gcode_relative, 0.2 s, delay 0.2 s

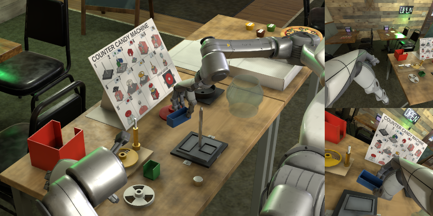R 622 -258 123, 3 8 -100, 96 -26 0, 29, tips 15 28 134, 25 72 135, 7 73 135, -11 73 131. L 443 449 392, 8 -54 -84, -99 -14 0, 104, tips 9 10 133, 25 -112 135, 6 -113 135, -11 -113 131. Base. Camera -109 1046 1092, 45 -71 -54, -85 -53 0

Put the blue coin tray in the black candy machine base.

T1 G91 G1 X-17.2 Y3.0 Z-18.6 A0.0 B0.2 C4.3 S14.0
